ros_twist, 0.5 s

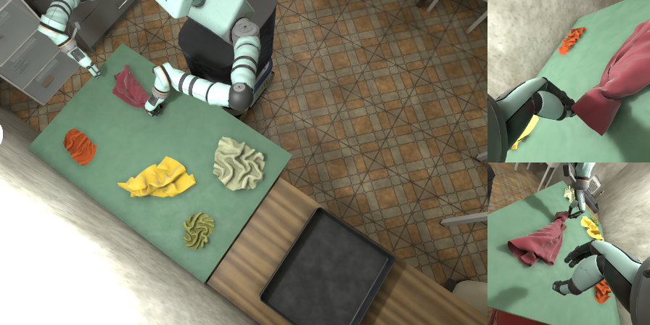R 595 -215 104, 0 0 -100, 23 97 0, 40, tips 13 13 105, 18 66 105, 3 66 105. L 581 72 46, 1 0 -100, -99 17 -1, 0, tips 10 -37 104, 18 -37 104, 4 -37 105. Base. Camera 797 667 1245, -20 -15 -97, -57 82 -1

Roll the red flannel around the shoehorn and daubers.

right_twist: {linear: {x: 0.000, y: 0.001, z: 0.000}, angular: {x: 0.00, y: 0.00, z: 0.00}}
right_gripper: {position: 0.040}
right_thumb: {thumb_x: 0.000, thumb_y: 0.000, thumb_z: 0.000}
right_index: {index_x: 0.000, index_y: 0.000, index_z: 0.000}
right_middle: {middle_x: 0.000, middle_y: 0.000, middle_z: 0.000}
left_twist: {linear: {x: 0.001, y: 0.092, z: 0.017}, angular: {x: 0.00, y: 0.00, z: 0.00}}
left_gripper: {position: 0.000}
left_thumb: {thumb_x: 0.000, thumb_y: 0.000, thumb_z: 0.000}
left_index: {index_x: 0.000, index_y: 0.000, index_z: 0.000}
left_middle: {middle_x: 0.000, middle_y: 0.000, middle_z: 0.000}
cmd_vel: {linear: {x: 0.000, y: 0.000}, angular: {z: 0.000}}
